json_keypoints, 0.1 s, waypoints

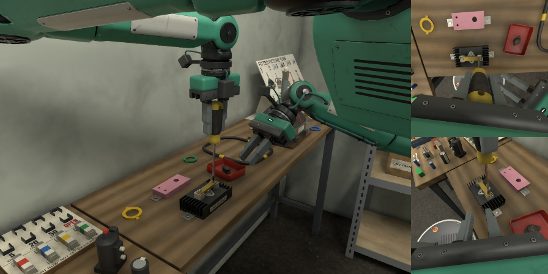R 391 30 103, 2 77 -64, 100 -3 -1, 24. L 422 112 190, 1 1 -100, 12 -99 -1, 31. Camera -116 492 414, 78 -51 -35, -55 -83 0
{"right": {"points": [388.9, -62.2, 179.3, 369.3, 31.1, 103.1, 413.0, 29.7, 102.7]}, "left": {"points": [421.4, 110.4, 310.0, 425.2, 86.8, 189.7, 419.3, 137.5, 190.4]}}

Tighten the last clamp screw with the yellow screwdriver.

{"right": {"points": [390.7, -61.9, 178.7, 369.7, 30.9, 102.5, 413.3, 30.1, 101.9]}, "left": {"points": [421.9, 109.4, 302.2, 417.8, 103.2, 182.0, 428.7, 120.1, 182.5]}}
